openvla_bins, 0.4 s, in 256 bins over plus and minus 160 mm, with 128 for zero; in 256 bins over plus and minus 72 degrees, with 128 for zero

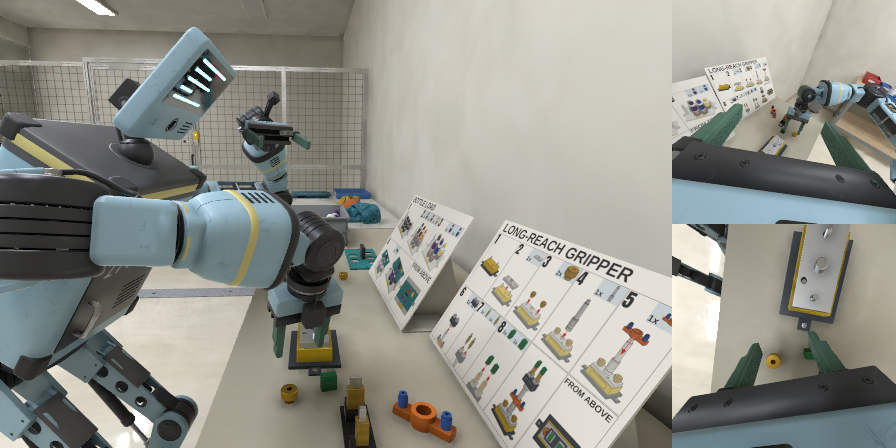R -63 206 643, -15 87 47, 89 -9 45, 64. L -122 -190 875, 51 43 -74, -84 7 -54, 110. Base. Camera 407, 1 -98 -20

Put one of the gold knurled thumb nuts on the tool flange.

123 141 108 111 115 113 149 128 128 128 128 128 128 255 128 128 128
